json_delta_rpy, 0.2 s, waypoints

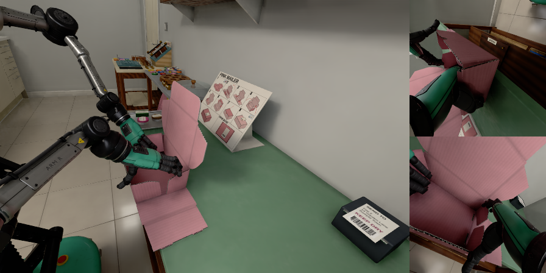R 455 -113 64, 10 -1 -99, 99 1 10, 96, tips 15 -35 107, 21 124 111, 4 130 109, -12 124 110, -29 121 89. L 490 109 29, 70 13 -70, 8 96 26, 38, tips 12 -26 122, 21 -78 125, 2 -80 125, -13 -74 121, -27 -79 109. Base. Camera 375 -544 457, 43 76 -49, 89 -44 9

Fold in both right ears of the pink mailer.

{"right": {"position": {"x": -0.9, "y": 0.0, "z": -3.7}, "rotation": {"roll": 0.3, "pitch": 1.0, "yaw": 0.0}, "thumb": {"thumb_x": 0.0, "thumb_y": 6.4, "thumb_z": 5.0}, "index": {"index_x": 0.0, "index_y": 0.0, "index_z": 0.2}, "middle": {"middle_x": 0.1, "middle_y": -4.2, "middle_z": 2.0}, "ring": {"ring_x": 0.0, "ring_y": -1.4, "ring_z": 0.3}, "little": {"little_x": 0.6, "little_y": -1.7, "little_z": 1.6}}, "left": {"position": {"x": 0.8, "y": -4.5, "z": 5.8}, "rotation": {"roll": -2.1, "pitch": 0.4, "yaw": 2.0}, "grip": 0.45, "thumb": {"thumb_x": 0.0, "thumb_y": 5.0, "thumb_z": 0.0}, "index": {"index_x": 0.0, "index_y": -3.1, "index_z": 0.0}, "middle": {"middle_x": 0.0, "middle_y": -4.1, "middle_z": 0.0}, "ring": {"ring_x": 0.0, "ring_y": -4.5, "ring_z": 0.0}, "little": {"little_x": 0.0, "little_y": -4.0, "little_z": 0.0}}, "base": {"forward": -0.1, "left": -0.1, "turn_left": 0.0}}
